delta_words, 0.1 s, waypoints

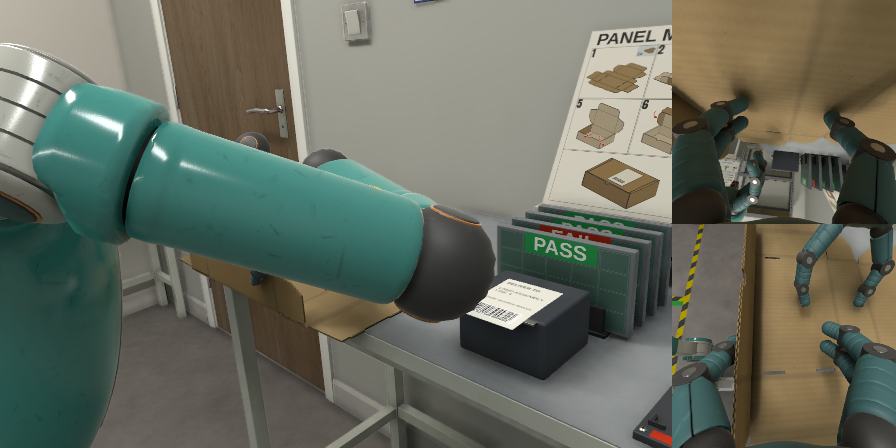R -115 331 841, -38 73 58, 76 -12 64, 86, tips 0 -55 145, 12 49 147, -12 49 147. L -104 369 964, 33 81 -48, 76 7 64, 84, tips 0 54 146, 12 -46 147, -12 -49 147. Base. Camera 1192, -3 31 95, 100 9 0

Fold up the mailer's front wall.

R right 17 down 1 away 16 tipnear 3 tipleft 2 close 13t500507500i500501500m500500500 L left 4 down 17 near 2 tipleft 1 open 11t500504500i500486500m500500500 B500500500
